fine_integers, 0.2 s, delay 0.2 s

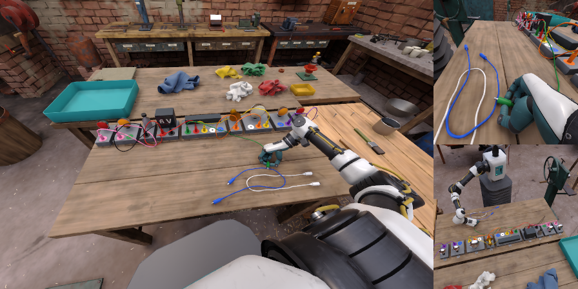R 328 -410 797, -40 34 -85, 65 76 0, 5, tips 18 30 106, 18 57 108, 6 43 74, -10 41 66, -21 39 60. Base. Camera 99 -37 1390, 57 -27 -77, -39 -92 3
32771,-40998,79661,-9092,-24497,-2606,529,1750,3010,10579,1849,5739,10783,631,4340,7399,-990,4052,6617,-2142,3883,5963,0,0,0

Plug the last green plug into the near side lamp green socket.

32722,-41010,79601,-9088,-24475,-2606,1,1763,3482,10484,1850,5453,10614,635,4353,6967,-989,4057,6188,-2046,3972,5609,-6,16,0
